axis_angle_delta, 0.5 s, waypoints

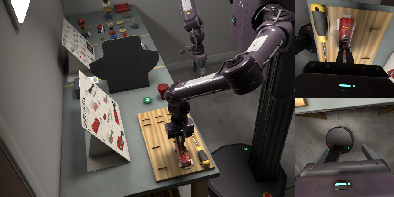R 254 -208 933, 0 18 -98, 17 -97 -17, 110. L 442 282 916, 1 0 -100, 99 13 1, 7. Base. Camera 553 1126 1851, 0 -79 -62, -99 8 -10

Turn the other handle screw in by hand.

right position: 0.0 0.0 0.0; rotation: 0.95 0.11 0.28 0.1
left position: 0.0 -0.1 -0.1; rotation: 0.01 0.00 -1.00 28.0; gripper: 2.2
base: 0.0 0.0 0.0
